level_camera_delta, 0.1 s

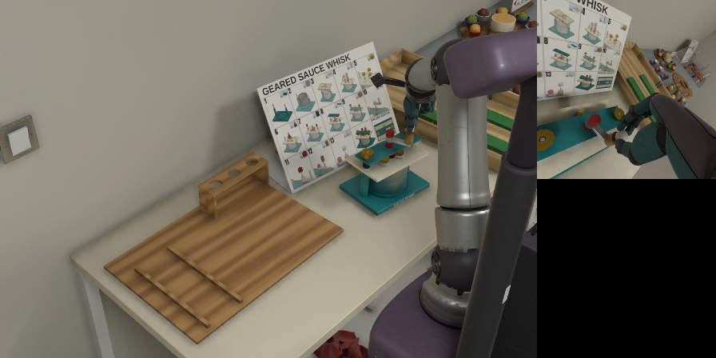R 346 1022 1522, 1 100 0, 22 0 98, 11, tips 15 32 124, 24 57 125, 7 58 125, -10 43 56, -22 42 51. Base. Camera 1248, -1 62 79, 100 1 0

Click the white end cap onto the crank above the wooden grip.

R500505500500500500489t501508498i499497499m500496499r500499500l501500500 B500500500
